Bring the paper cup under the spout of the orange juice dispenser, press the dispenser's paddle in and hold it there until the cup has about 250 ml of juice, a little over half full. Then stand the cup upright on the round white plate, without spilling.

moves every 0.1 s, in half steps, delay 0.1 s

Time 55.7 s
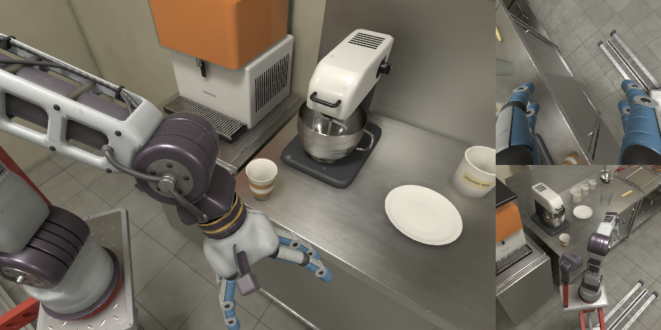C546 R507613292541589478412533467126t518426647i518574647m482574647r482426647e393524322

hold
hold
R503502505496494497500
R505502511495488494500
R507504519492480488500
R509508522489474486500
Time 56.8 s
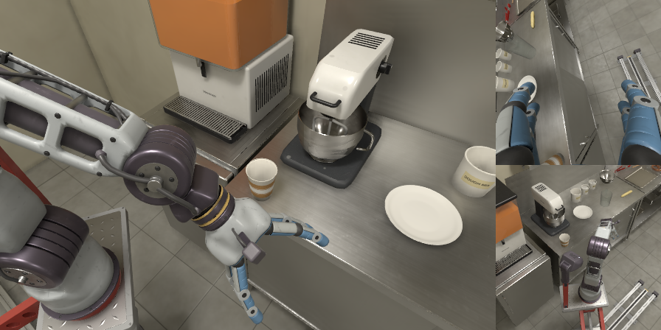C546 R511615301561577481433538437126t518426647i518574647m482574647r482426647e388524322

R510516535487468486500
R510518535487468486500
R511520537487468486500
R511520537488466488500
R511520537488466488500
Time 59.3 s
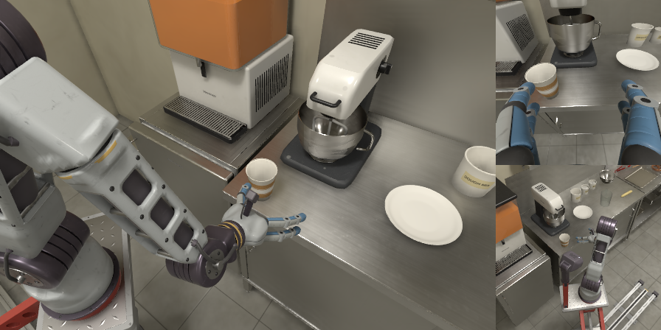C546 R508646352550546573582502443126t518426647i518574647m482574647r482426647e435532314

R471534541508466494500
R472530538507468497500
R477524531508474498500
R485516520506484499500
R493510508502492499500
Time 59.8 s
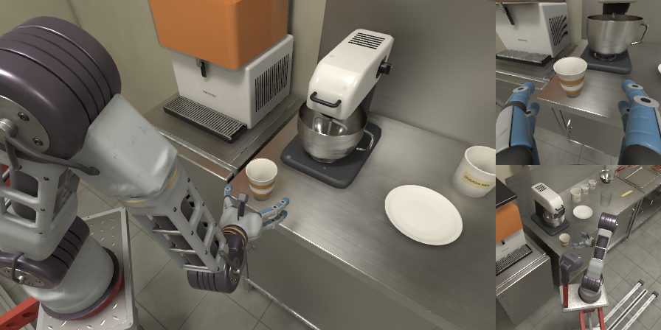C546 R500655363528538588595500470126t518426647i518574647m482574647r482426647e452540313

hold
R500500500
hold
hold
hold
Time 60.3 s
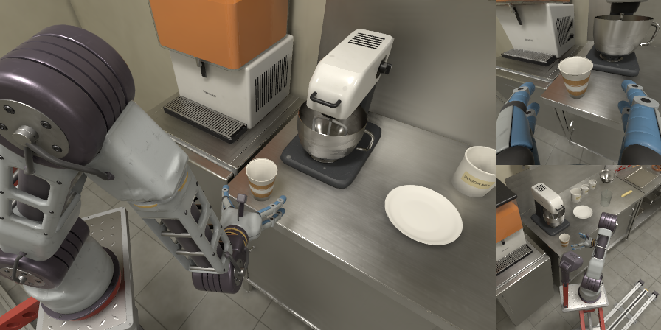C546 R499656364525537589596500473126t518426647i518574647m482574647r482426647e454542313

R502508514506500499500t500503500i500497500m500497500r500503500
R506516530512500497500t500505500i500495500m500495500r500505500
R509526547520500495500
R510532557526500494500t500504500i500496500m500496500r500504500
R513536569528500493500i500499500m500499500r500501500
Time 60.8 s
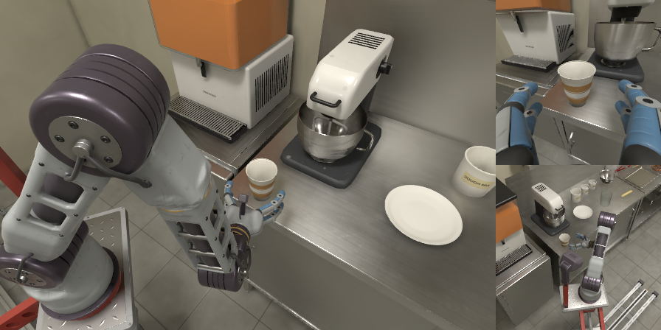C546 R500660372526527593596500473122t518431647i518569647m482569647r482431647e462548315

R513532574525500492500t500506502i500489503m500489503r500511503
R515528573522500494500t500499500i500500499m500500499r500500499
R514522566518500496500t500501500i500498500m500498500r500502500
R512514552513500496500t500509501i500487502m500488502r500512502
R508508536508500498500t500500499i500502499m500502499r500498499
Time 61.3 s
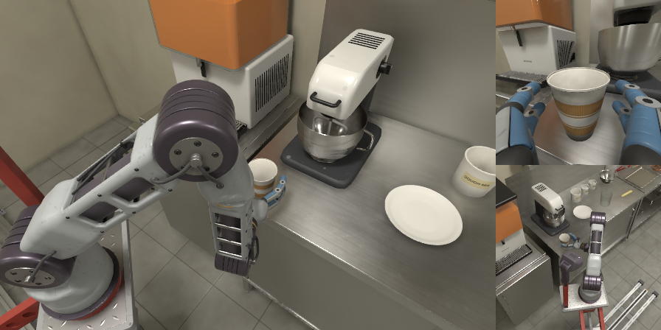C546 R504667391526506596596500474113t518435647i518564647m482564647r482436647e481567329

R504502518
hold
hold
hold
R503500512t500505500i500497500m500497500r500503500
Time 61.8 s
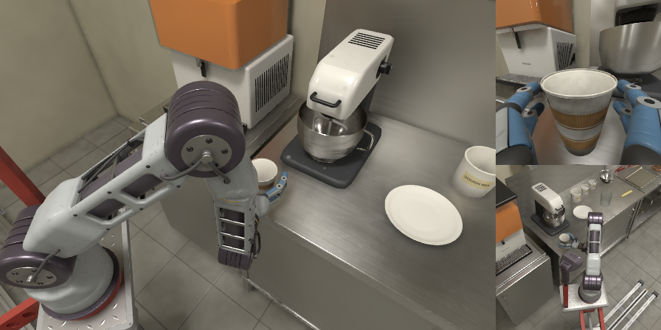C546 R505667394526504596596500474116t518434646i518566647m482566647r482434647e482570333

R508502525t500508500i500493500m500493500r500507500
R508502531t500510500i500490500m500490500r500510500
R508500530t500509500i500489500m500489500r500511500
R507500528t500507500i500489500m500489500r500511500
R507500523t500505500i500489500m500489500r500511500
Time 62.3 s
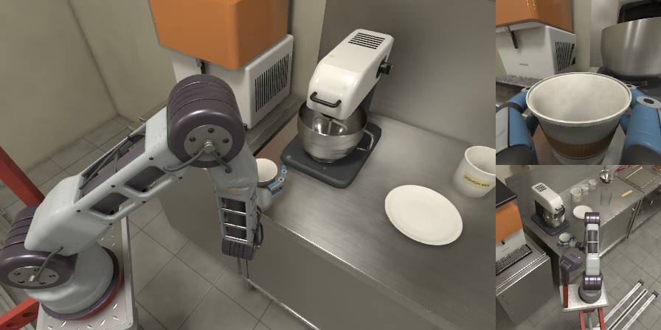C546 R507668401526504596596500474092t518446647i518554647m482554647r482446647e482570339

R505500515t500505500i500488496m500489496r500511496
Rt500506500i500488491m500488491r500512491
Rt500507499i500489488m500489488r500511488
Rt500508495i500490488m500490488r500510488
Rt500509491i500496493m500496493r500504493
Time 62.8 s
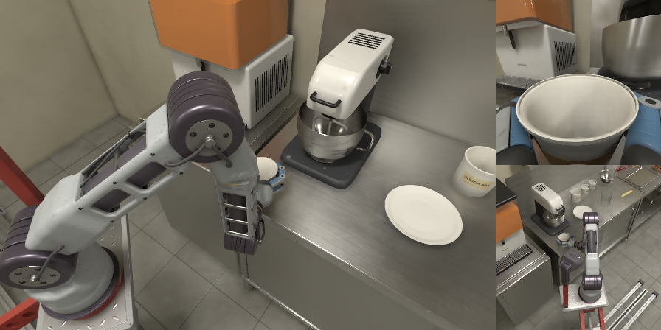C546 R508668404526504596596500474064t518455646i518535636m482535636r482465636e481570341

Rt500509488i500497496m500496496r500504496
Rt500506497i500499501m500499501r500501501
Rt500500505i500495500m500496500r500504500
Rt500501507i500491499m500493500r500507500
Ri500491498r500507499
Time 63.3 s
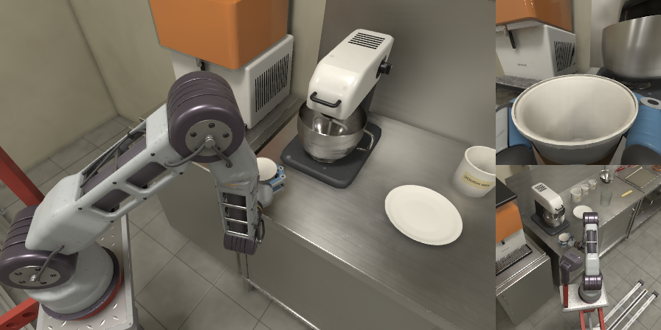C546 R508668404526504596596500474051t518464640i518531632m482529632r482470632e481570341

Rt500506498i500487493m500491495r500510495
Rt500507492
Ri500488494m500494496r500507496
Rt500501496i500494497m500499500r500501499
Rt500497500i500496498m500501501r500499500
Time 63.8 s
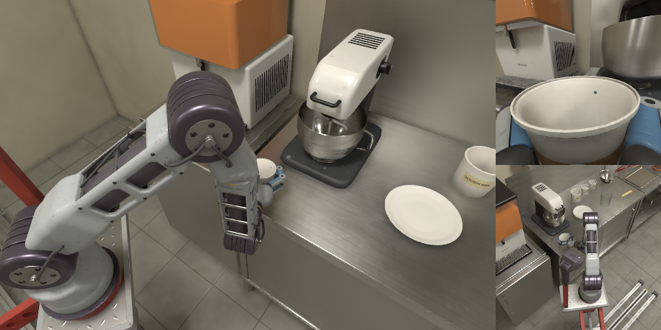C546 R508668404526504596596500473040t518470635i518526630m482522628r482478629e481570341

Ri500498498m500503501r500498500
R498498501i500496498m500502501r500499500
R498480501i500495498m500500499r500501500
R495462507500502500500t500501500m500499500r500502499
R477456531498504501500t500504496i500493497m500496499r500504499
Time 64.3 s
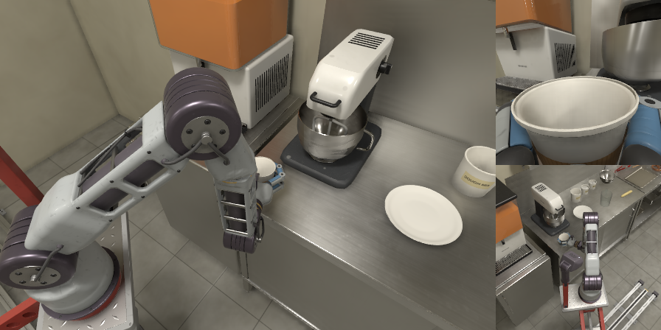C546 R507665404527504596596500473043t518467636i518526630m482524629r482476629e480569341

R457460558498506501500
R443472574501508502500
R437486581503510501500
R431492582503510501500
R425494578503510501500
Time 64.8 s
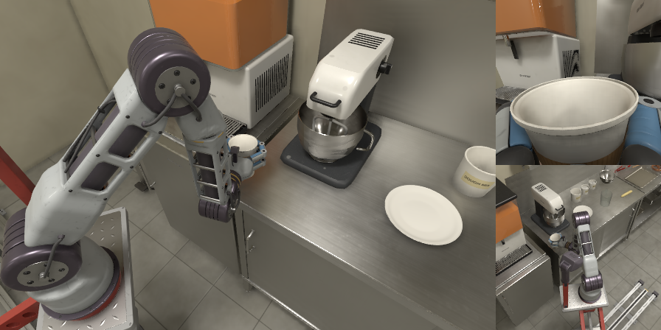C546 R494657422533504594594501467039t518469633i518525630m482521628r482479628e467560356

R419496572502512499500
R416498569500514500500
R415498568501514502500
R418498569500514500500t500501500m500499499
R422498573500512500500
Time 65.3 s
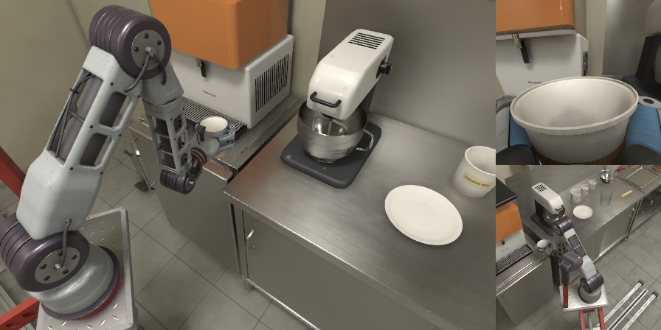C546 R473656442544503590590502456039t518469633i518524629m482520628r482479628e446559382

R427498579500512500500
R431498582498512501500
R432496584499510503500
R435496587499508503500
R438498588496508502500
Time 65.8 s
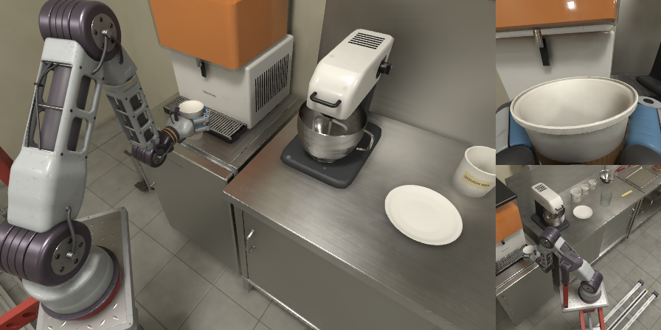C546 R453656464553504585585502447039t518469633i518524629m482520628r482479628e418558396

R442496583496508502500
R449496578498506501500
R461498561498504501500
R473498540
R485498520
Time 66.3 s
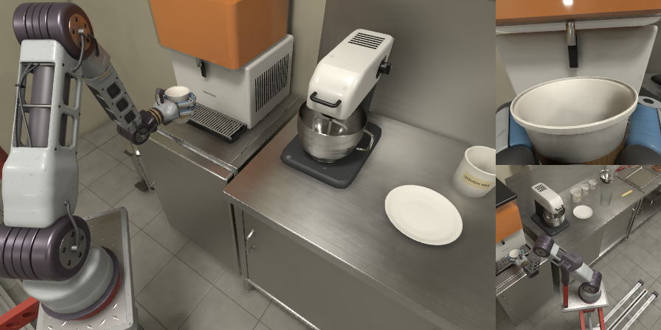C546 R440655484558506581581502442039t518469633i518524629m482520628r482479628e402561401

hold
hold
hold
R511500513497500504500
R520498528494500505500
R530496539490500507500
